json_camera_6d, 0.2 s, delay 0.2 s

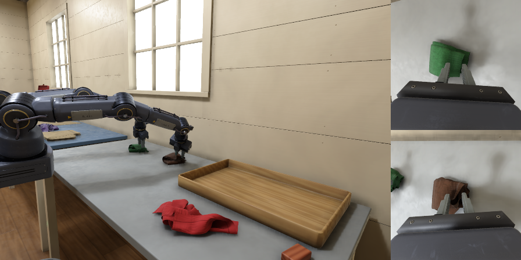R -87 135 1283, -10 69 72, 88 40 -27, 28. L -349 92 1484, -9 81 58, 65 49 -58, 28. Base. Camera 1208, 3 -99 -17
{"right": {"position": [-0.087, 0.135, 1.283], "rotation": [0.472, -0.601, 0.645, 0.876, 0.401, -0.267], "gripper": 0.028}, "left": {"position": [-0.349, 0.092, 1.484], "rotation": [0.754, -0.321, 0.574, 0.650, 0.488, -0.582], "gripper": 0.028}, "base": [0.000, 0.000, 0.000]}

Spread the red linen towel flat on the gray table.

{"right": {"position": [-0.087, 0.135, 1.284], "rotation": [0.472, -0.600, 0.646, 0.876, 0.402, -0.267], "gripper": 0.028}, "left": {"position": [-0.350, 0.092, 1.485], "rotation": [0.754, -0.321, 0.574, 0.650, 0.488, -0.582], "gripper": 0.028}, "base": [0.000, 0.000, 0.000]}
